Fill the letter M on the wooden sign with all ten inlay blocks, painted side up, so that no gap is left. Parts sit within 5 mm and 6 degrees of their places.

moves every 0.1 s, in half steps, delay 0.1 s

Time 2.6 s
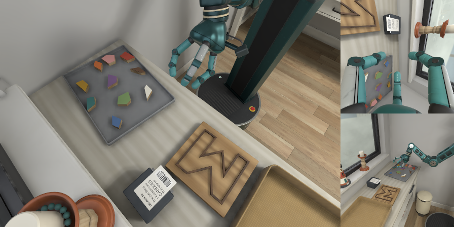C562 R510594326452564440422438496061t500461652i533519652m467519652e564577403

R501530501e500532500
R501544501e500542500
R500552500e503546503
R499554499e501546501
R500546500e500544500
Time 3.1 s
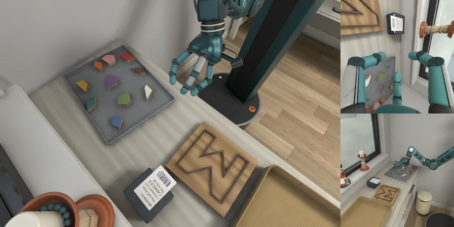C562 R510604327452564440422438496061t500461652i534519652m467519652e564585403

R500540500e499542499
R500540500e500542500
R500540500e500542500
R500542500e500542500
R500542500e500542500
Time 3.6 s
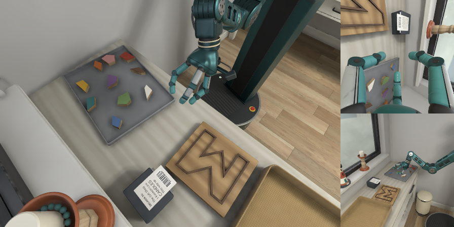C562 R510616326452564440422438496061t500461652i534519652m467519652e564596403

R500542500e500542500
R500534500e497540497
R500520500e496530496
hold
hold
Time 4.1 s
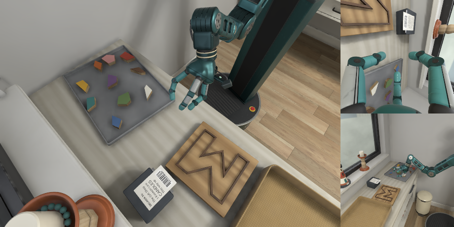C562 R510624326452564440422438496061t500461652i534519652m467519652e564607403

hold
hold
hold
R513486491495502494500
R528468480491506487500
R544446468485510481500
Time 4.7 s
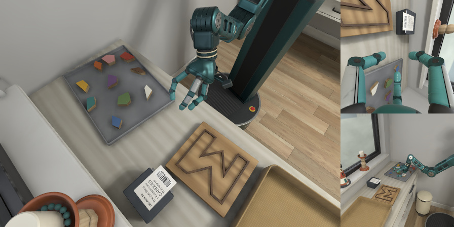C562 R511623326453564439421439497061t500461652i534519652m467519652e564607402

R557432459483512475500
R566426457482514471500
R567428458482514471500
R567426461482514471500
R567426464483514469500
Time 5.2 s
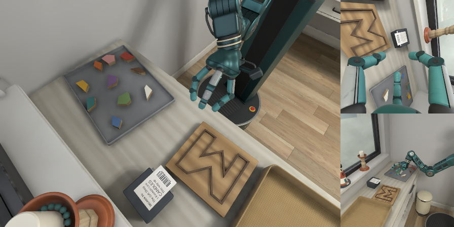C562 R526606316460565435410459515061t500461652i534519652m467519652e565603396

R567424464482514468500
R567430467483512469500
R557442473489510475500
R541458482491508481500
R522478491
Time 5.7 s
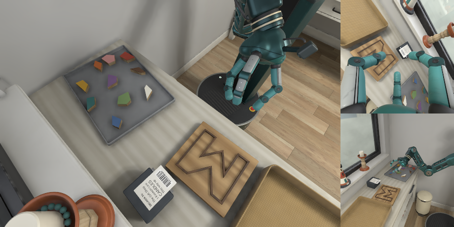C562 R544587307469565430405487529061t500461652i534519652m467519652e568598388

R506494497
hold
hold
hold
B500500501
B500500507
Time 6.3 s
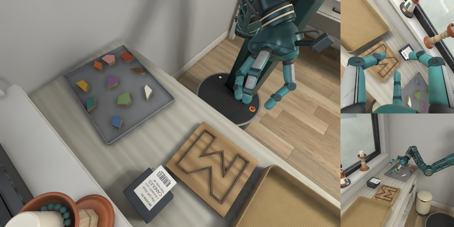C562 R547584305471564429405492531061t500461652i534519652m467519652e568597387

B500500519
R503500500 B500500534
B500500548
B500500559
R503500498 B500500567
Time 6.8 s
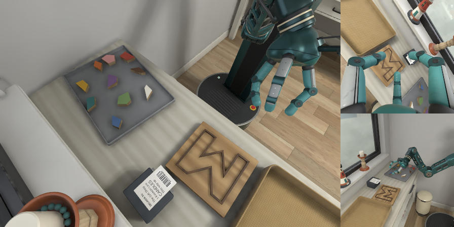C562 R560584300477564427403492523061t500461652i534519652m467519652e575597383

B500500572
B500500576
B500500577
B500500575
B500500570
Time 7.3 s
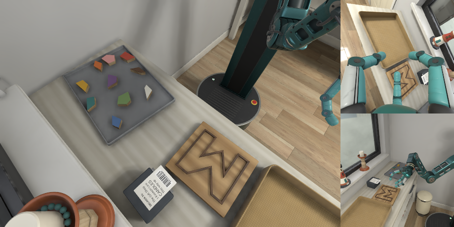C562 R603584289497564423400492497061t500461652i534519652m467519652e595597374

B500500563
B500500553
B500500541
B500500527
R496500501 B500500514
